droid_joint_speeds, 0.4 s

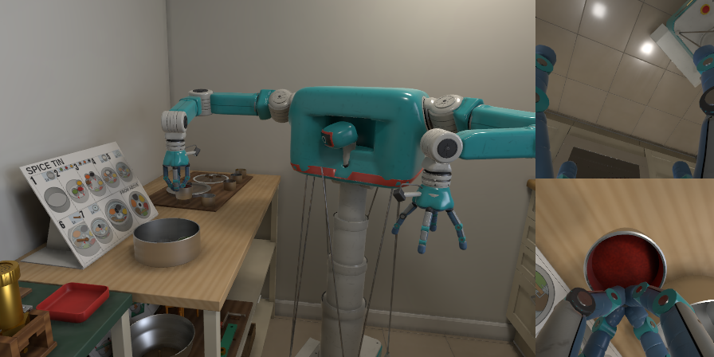R joints 45 86 -50 105 89 -82 -8, 404 -457 143, -1 -1 -100, 78 62 -1, 1, tips 0 -7 123, 6 0 123, 0 8 122, -8 0 123. L joints 56 74 -58 123 -96 86 -30, 375 309 148, 0 0 -100, 0 -100 0, 126, tips 0 73 123, 73 0 123, 0 -73 123, -73 0 123. Torso joints 524. Base. Camera 1255 415 492, -82 -51 -26, -53 85 2

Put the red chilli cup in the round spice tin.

[0.43, -0.72, -0.12, -0.48, -0.26, -0.31, 0.20, 1.00, 0.000, 0.000, 0.000, 0.000, -0.003, 0.000, 0.003, 0.003, 0.002, -0.003, -0.003, 0.001, 0.00, 0.00, 0.00, 0.00, 0.00, 0.00, 0.00, 0.00, 0.000, 0.000, 0.000, 0.000, 0.000, 0.000, 0.000, 0.000, 0.000, 0.000, 0.000, 0.000, 0.000, 0.000, 0.000, 0.000]
